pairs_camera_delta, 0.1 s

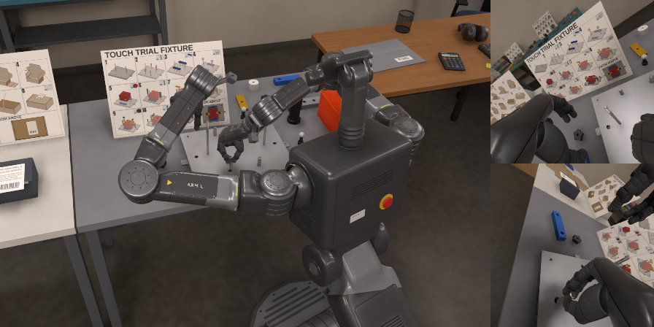R -48 -16 1532, -4 74 67, -97 -17 14, 3, tips 15 36 124, 24 52 126, 6 54 125, -10 43 56, -22 42 51. L -162 -131 1445, -4 74 67, 53 58 -62, 53, tips 14 -13 125, 24 -81 126, 6 -80 125, -10 -40 66, -21 -39 60. Base. Camera 1084, 4 -74 -67

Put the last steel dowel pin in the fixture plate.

R: position x=-2 y=+2 z=-1 rotation rx=+0.1 ry=-1.0 rz=+1.1 grip=-3 thumb thumb_x=+0 thumb_y=+7 thumb_z=-2 index index_x=+0 index_y=-3 index_z=-1 middle middle_x=+0 middle_y=-4 middle_z=-2 ring ring_x=+0 ring_y=+0 ring_z=+0 little little_x=+0 little_y=+0 little_z=+0 | L: position x=+0 y=+0 z=+0 rotation rx=-0.1 ry=+0.0 rz=+0.0 thumb thumb_x=+0 thumb_y=-1 thumb_z=+0 index index_x=+0 index_y=+0 index_z=+0 middle middle_x=+0 middle_y=+0 middle_z=+0 ring ring_x=+0 ring_y=+0 ring_z=+0 little little_x=+1 little_y=+0 little_z=-1 | base forward=+0 left=+0 turn_left=+0.0
